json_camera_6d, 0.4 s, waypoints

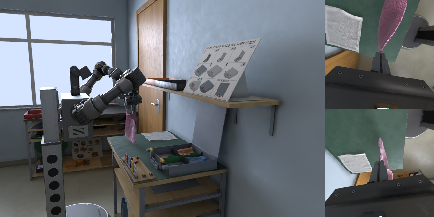R -210 27 1730, -2 91 42, -93 14 -35, 2. L -292 -9 1925, 11 99 10, -92 14 -37, 3. Base. Camera 1381, 1 -99 -17
{"right": {"position": [-0.210, 0.027, 1.730], "rotation": [0.376, 0.392, -0.840, -0.927, 0.144, -0.347], "gripper": 0.002}, "left": {"position": [-0.292, -0.009, 1.925], "rotation": [0.378, 0.055, -0.924, -0.919, 0.144, -0.367], "gripper": 0.003}, "base": [0.000, 0.000, 0.000]}

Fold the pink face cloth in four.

{"right": {"position": [-0.210, 0.027, 1.730], "rotation": [0.375, 0.392, -0.840, -0.927, 0.144, -0.347], "gripper": 0.004}, "left": {"position": [-0.292, -0.009, 1.925], "rotation": [0.377, 0.055, -0.925, -0.919, 0.144, -0.366], "gripper": 0.006}, "base": [0.000, 0.000, 0.000]}
